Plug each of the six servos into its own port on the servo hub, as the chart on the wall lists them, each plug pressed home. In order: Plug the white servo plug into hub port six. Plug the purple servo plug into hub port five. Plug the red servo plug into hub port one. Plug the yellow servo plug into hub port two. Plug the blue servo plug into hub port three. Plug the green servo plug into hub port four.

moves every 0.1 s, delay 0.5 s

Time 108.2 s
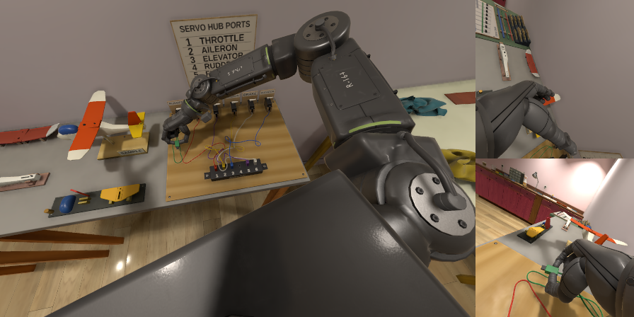C561 R449611322485593466405477478003t514527590i515548591m505537553r491535547l482535543e544545333 L408534299533525591588457481081t513510603i518411604m503411605r489410602l476412586e381526189 E474560

R535495490512483516500t503514493i499488492
R535497490512484516500
R535498490513484516500t504515492i501486491
R534499490513484516500i502485490
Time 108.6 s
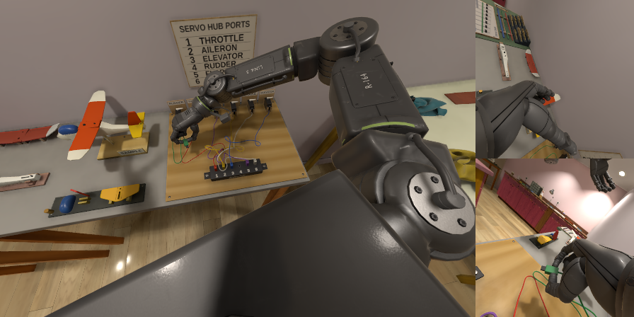C561 R458606319474593476416466457003t513527590i517548591m505537553r491536547l482535543e556547333 L408534299533525591588457480081t513510603i518411604m503411605r489410602l476412586e381526189 E474560

R534500489513484515500
R534501489513483515500
R535502488513483515500
R534504489513483516500
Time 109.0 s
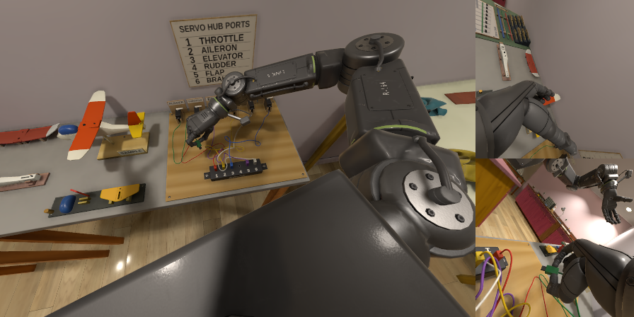C561 R469604317460590484433459438003t512527590i516548592m505537553r491536547l482535543e570551330 L408534299533525591588457480081t513510603i518411604m503411605r489410602l476412586e381526189 E474560

R534506488512484516500
R533508489512484516500
R532510488513484516500
R529511489513483516500
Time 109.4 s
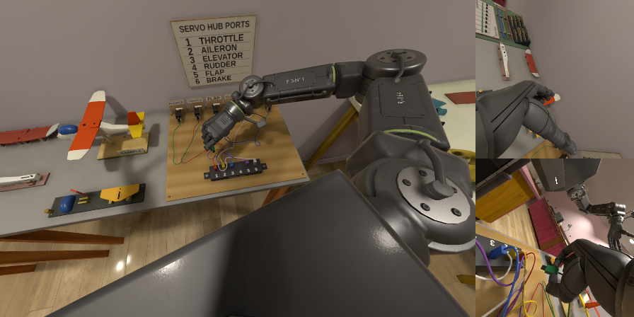C561 R479604314447584489453460421003t513527590i516548592m505537553r491536547l482535543e581555325 L408534299533525591588457481081t513510603i518411604m503411605r489410602l476412586e381526189 E474560

R524513489513483515500
R519514491513483515500t502514494i502487492
R514514492513484515500t502512495i502488493r500501499
R509513494513484515500t501508497i501492495
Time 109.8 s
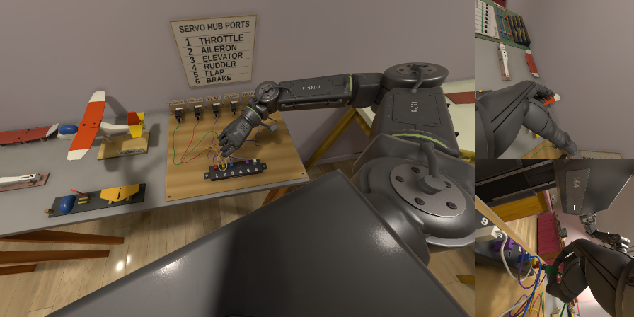C561 R490605310435575489476466409003t513527590i516548592m505537553r491536547l482535543e590558319 L408534299533525591588457481081t513510603i518411604m503411605r489410602l476412586e381526189 E474560

R505510495511487513500
R502508497508489510500
R501505498505494506500
Rt503508496i501493496
